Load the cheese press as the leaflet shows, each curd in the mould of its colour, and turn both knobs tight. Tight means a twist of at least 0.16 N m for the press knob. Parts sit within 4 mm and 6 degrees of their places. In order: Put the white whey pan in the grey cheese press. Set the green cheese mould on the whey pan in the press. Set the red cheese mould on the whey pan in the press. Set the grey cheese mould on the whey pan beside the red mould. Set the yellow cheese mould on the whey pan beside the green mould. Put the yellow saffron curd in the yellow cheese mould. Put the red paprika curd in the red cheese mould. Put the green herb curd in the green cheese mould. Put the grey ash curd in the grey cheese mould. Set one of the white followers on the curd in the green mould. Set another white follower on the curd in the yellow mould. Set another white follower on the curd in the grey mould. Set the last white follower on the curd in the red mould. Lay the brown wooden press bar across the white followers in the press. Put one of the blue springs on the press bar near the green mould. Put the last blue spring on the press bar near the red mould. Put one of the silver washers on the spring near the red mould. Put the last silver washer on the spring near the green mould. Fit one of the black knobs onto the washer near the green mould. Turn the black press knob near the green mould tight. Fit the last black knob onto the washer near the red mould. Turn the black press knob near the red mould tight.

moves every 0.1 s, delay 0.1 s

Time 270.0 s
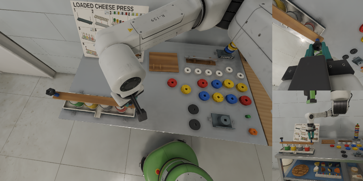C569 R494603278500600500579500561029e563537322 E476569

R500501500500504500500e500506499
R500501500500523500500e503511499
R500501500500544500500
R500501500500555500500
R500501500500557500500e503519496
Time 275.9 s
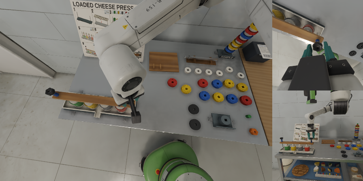C569 R493600280500600500584500555042e558516325 E476569

R500500500500441499479
R500500500500459499500
R500500500500482500500
hold
hold
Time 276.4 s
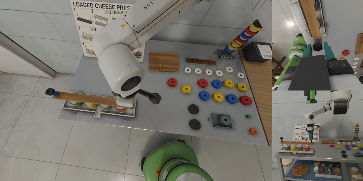C569 R493600280500600500518500598040e557513325 E476569

hold
R500499500500502500500
R500500500500520500500
R500500500500543500500
R500500500500557500500
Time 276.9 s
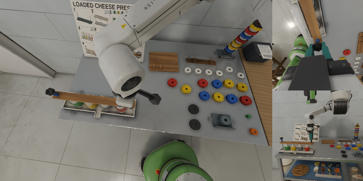C569 R493600280500600500528500596029e557513325 E476569

R500500500500561500500
R500500500500562500500
R500500500500562500500e504514500
R500500500500561500500
R500500500500561500500
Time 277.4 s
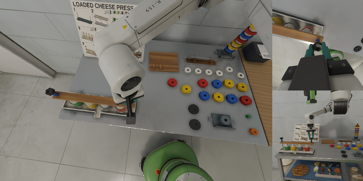C569 R493600280500600500598500521029e559518325 E476569

R500500500500561500500
R500500500500562500500
R500500500500562500500e504514499
R500500500501561500500
R500500500500561500500
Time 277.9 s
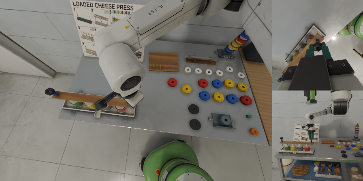C569 R493600280500600500563500422029e561524325 E476569

R500500500500561500500e504517498
R500500500500562500500
R500500500500562500500
R500500500500561500500
R500500500500561500500
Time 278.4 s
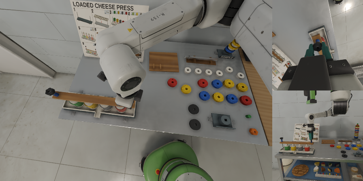C569 R493600280500600500450500414029e563534323 E476569

R500500500500561500500
R500500500500562500500e502520495
R500500500500562500500
R500500500500561500500
R500500500500561500500
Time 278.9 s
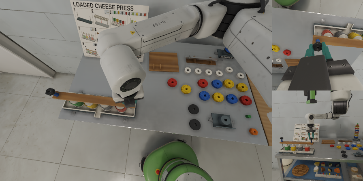C569 R493600280500600500400500495029e565542322 E476569

R500500500500560500500
R500500500500542500500
R500500500500518500500
hold
hold
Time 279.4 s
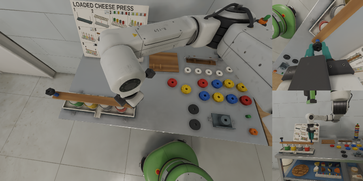C569 R493601280500600500427500569029e565549320 E476569

R500500500500500500512
hold
hold
hold
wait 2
R500499500500499500500
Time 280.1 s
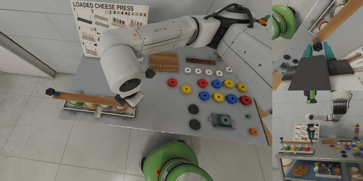C569 R493601280500600500428500569041e565549320 E476569

R500499500500481500500
R500500500500457500500e499488504
R500500499500443500500
R500499499500440500500
R500499500500439500500
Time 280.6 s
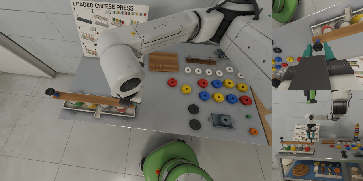C569 R493600280500600500401500515041e565545321 E476569

R501500500500439500500
R501500500500439500500
R500499500500440500500e498485503
R500499500500440500500
R500500500500439500500
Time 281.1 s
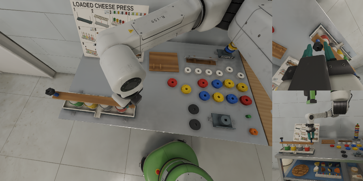C569 R493600280500600500441500419041e563535323 E476569

R500500500500439500500
R500500500500439500500
R500499500500439500500
R500499499500440500500e497488501
R500499500500440500500
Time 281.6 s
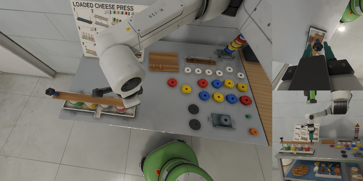C569 R493600280500600500545500411041e561526324 E476569

R500500500500439500500
R500500500500439500500
R500500499500439500500
R500499500500440499500e496492500
R501500500500440499500
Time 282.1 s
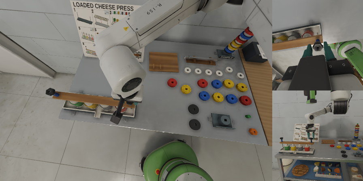C569 R493601280500600500600500498041e559520325 E476569

R500499500500439500500
R500499499500439500500
R500500500500439500500
R500500500500441500480
R500500500500459500500
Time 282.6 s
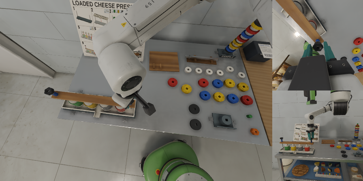C569 R493599280500600500548500588041e557514325 E476569

R500500500500482500500
hold
hold
hold
R500499500500502500500
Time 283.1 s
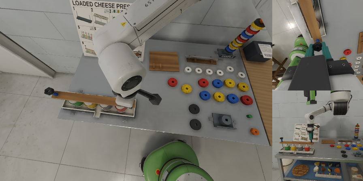C569 R493599280500600500523500597030e557512324 E476569

R500499500500520500500
R500499500500543500500
R500499500500557500500
R500499500500560500500
R500500500500560500500e504512501
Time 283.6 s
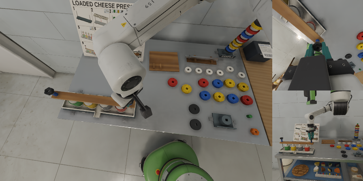C569 R493599280500600500582500557029e558514325 E476569

R500500500500561500500
R500500500500561500500
R500500500500561500500
R500500500500561500500
R500500500500561500500
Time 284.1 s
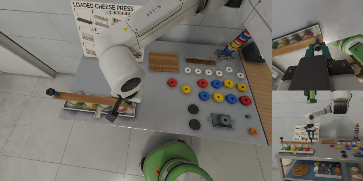C569 R494604278500600500589500454029e560525324 E476569

R500500500500561501500
R500500500500561501500e505516498
R500500500500561500500
R500500500500561500500
R500500500500560500500
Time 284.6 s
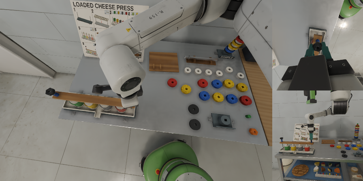C569 R493601280500600500510499401029e562528324 E476569

R500500500501560500500
R500500500501561500500e502518497
R500500500500561500500
R500500500500561500500
R500500500500561500500
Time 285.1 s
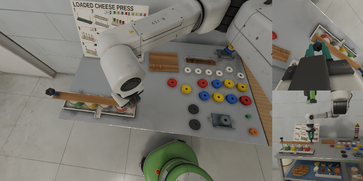C569 R493601280500600499417499445029e564537323 E476569

R500500500500561500500
R500500500500561500500
R500500500500561500500e502522494
R500500500500559500500
R500500500500541500500
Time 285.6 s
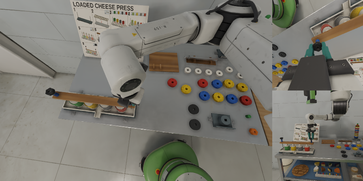C569 R493601280499600500412500548029e565546321 E476569

R500500500500518500500
hold
hold
R500500500500500500512
hold
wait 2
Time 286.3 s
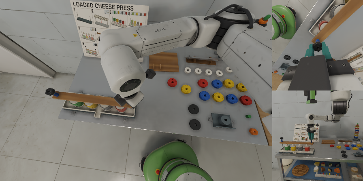C569 R493601280500600500428500569029e566550320 E476569

hold
hold
R500499500500498500500
R500499499500481500500
R500499499500458499500
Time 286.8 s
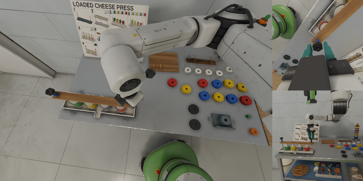C569 R493601280499600500425500567041e566550320 E476569

R500500500500443499500
R500500500500440500500
R501500500500439500500
R501499499500439500500e499483504
R500499500499439500500
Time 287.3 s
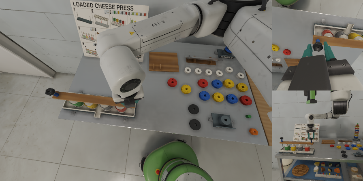C569 R494601280500600501404500472041e564540322 E476569

R500499500499439500500
R500500500500440500500
R500500499500440500500
R500500500500439500500
R500499500500439500500e498487502
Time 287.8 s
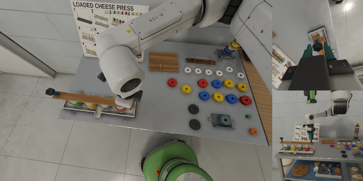C569 R493601280500600500480500402041e562531324 E476569

R500499500500439500500
R500500499499439500500
R500500500500440500500
R500500500500440500500
R500499500500439500500
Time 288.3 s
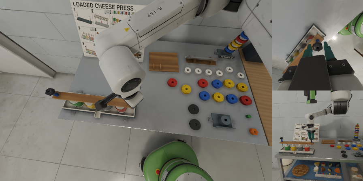C569 R493601280500600500578500437041e560524325 E476569

R500499500500439500500
R500499500500439500500e498492500
R500500500500440500500
R500500500500440500500
R500500500500439499500
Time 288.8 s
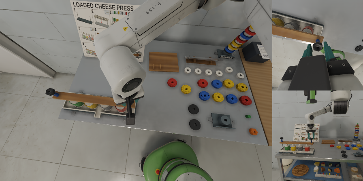C569 R493601280500600500592500540041e558518325 E476569

R500499500500439499500
R500499500500441500480
R501500500500459500500
R501500500500482500500
hold
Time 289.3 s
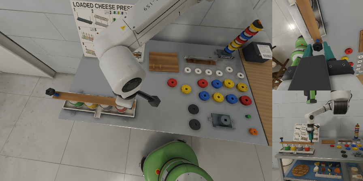C569 R493601280500600500525500597036e556512324 E476569

hold
hold
R500499500500502500500
R500500500500520500500
R500500500500543500490
R500500500500556500500e505512501
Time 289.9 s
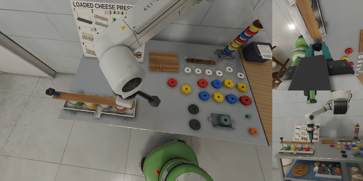C569 R493601280500600500534500594029e556513324 E476569

R500500500500560500500
R500500500500561500500
R500500500500561500500
R500500500500561500500
R500500500500561500500
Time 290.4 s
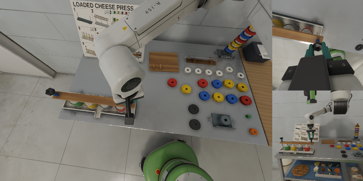C569 R493601280500600500599500517029e558518325 E476569

R500500500500561500500e505513500
R500500500500561500500
R500500500500561500500
R500500500500561500500e505515499
R500500500500560500500
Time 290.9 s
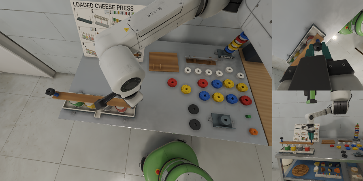C569 R493601280500600500560500420029e560524325 E476569

R500500500500560500500
R500500500501561500500
R500500500501561500500e504518498
R500500500500561500500
R500500500500561500500
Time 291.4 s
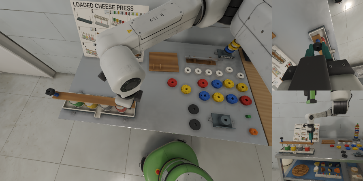C569 R493601280500600500457500410029e563533324 E476569

R500500499500561500500
R500500499500561500500
R500500499500561500500
R500500499500560500500
R500500499500560500500
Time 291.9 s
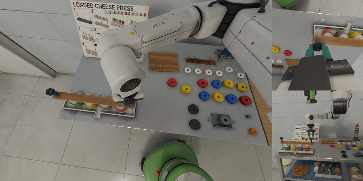C569 R493601280500600500400500497029e565542322 E476569

R500500499500559500500e502523493
R500500499500542500500
hold
R500500499500504500500
hold
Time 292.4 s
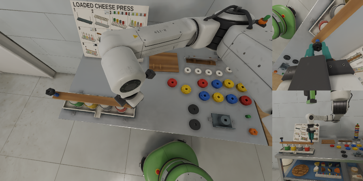C569 R493601280500600500428500569029e566550319 E476569

hold
R500500499500500500512
hold
hold
hold
hold
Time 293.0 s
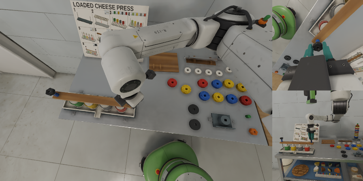C569 R493601280500600500429500570041e566550319 E476569

hold
R500499500500490500500
R500499501500468500500
R500500501500449499500
R500500500500441500500
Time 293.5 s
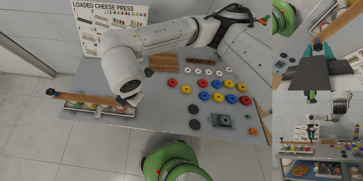C569 R493601280500600500416500555041e565548320 E476569

R500499499500440500500
R501499500500439500500
R500500500500439500500e496484503
R500500500500440500500
R500500500500440500500
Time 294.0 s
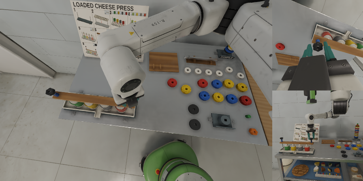C569 R493601280500600500412500452041e564537323 E476569

R500499500500439500500
R500499500500439500500
R500499500500439500500e498486502
R500500500500439500500
R500500499499440500500
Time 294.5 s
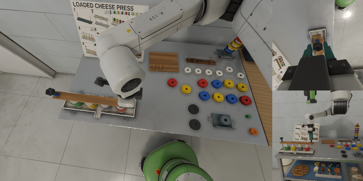C569 R493601280500600500502500400041e562528324 E476569

R500499500500440499500
R500500500500439500500
R501500500500439500500
R501499500500439500500e498490500
R500499500500439500500
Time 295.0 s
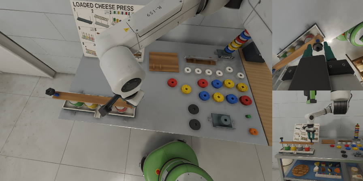C569 R493601280500600500589500455041e559521325 E476569

R500500499500440500500
R500500500500440500500
R500500500500439500500
R500500500500439500500
R500499500500439499500e497494500
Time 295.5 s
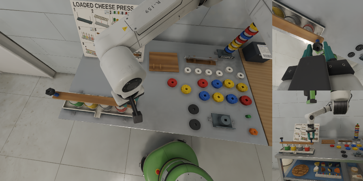C569 R493601280500600500581500559041e557515325 E476569

R500499500500449499480
R500500500500471500500
hold
hold
R500499500500500500500
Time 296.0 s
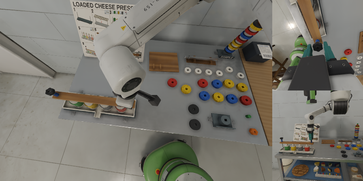C569 R493601280500600500525500597041e556513325 E476569

hold
hold
hold
R500499500500509500500
R500499500500530500500
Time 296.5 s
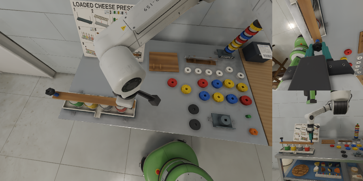C569 R493601280500600500526500597029e556513324 E476569

R500499500500548500500
R500499500500556500500
R500499500500557500500
R500499500500558500500
R500499500500558500500
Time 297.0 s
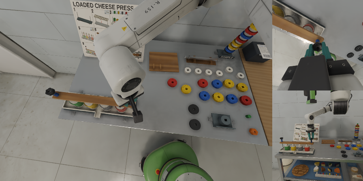C569 R493601280500600500591500542029e557516325 E476569

R500499500500557500500
R500500500500557500500
R500500500500558500500e505513500
R500500500500558500500
R500500500500558500500
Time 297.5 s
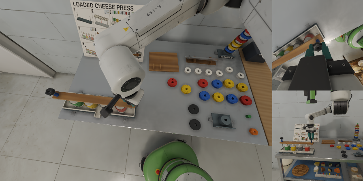C569 R493601280500600500582500443029e559521325 E476569

R500500500500557500500e505514499
R500500500501557500500
R500500500501558500500
R500500500500558500500
R500500500500557500500
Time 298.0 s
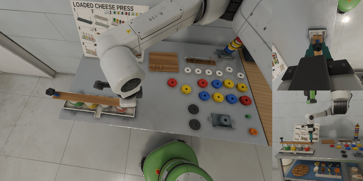C569 R493602280500600500493500400029e562529324 E476569

R500500500500557500500e503517497
R500500500500558500500
R500500500500558500500
R500500500500555500500
R500500500500548500500
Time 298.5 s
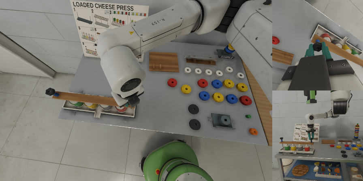C569 R493601280500600500411500454029e564537323 E476569

R500500500500540500500e503514497
R500500500500534500500
R500500500500530500500
R500500500500527500500
R500500500500522500500
